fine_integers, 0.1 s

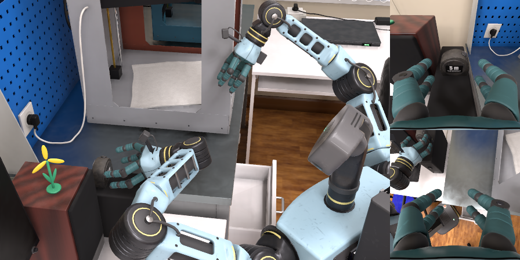R 501 -36 1103, 15 55 -82, 78 -58 -24, 46, tips 19 -31 131, 19 31 131, -19 31 131, -19 -31 131. L 507 327 971, 68 66 -32, 70 -72 0, 82, tips 19 49 131, 19 -49 131, -19 -49 131, -19 49 131. Camera -367 716 1773, 65 -48 -59, -60 -80 -1
50139,-3556,110255,-23926,-10947,-5242,4557,1862,-3095,13060,1857,3082,13116,-1857,3087,13072,-1857,-3103,13089,50658,32667,97122,-20843,-8487,-14910,8243,1881,4917,13065,1857,-4945,13130,-1857,-4947,13137,-1857,4916,13139

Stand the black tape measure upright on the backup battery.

50137,-3576,110256,-23924,-10944,-5248,4570,1862,-3081,13060,1857,3110,13122,-1857,3108,13061,-1857,-3139,13093,47251,29183,100083,-20830,-8498,-14872,8325,1879,4925,13062,1857,-4968,13129,-1857,-4912,13140,-1857,4951,13138
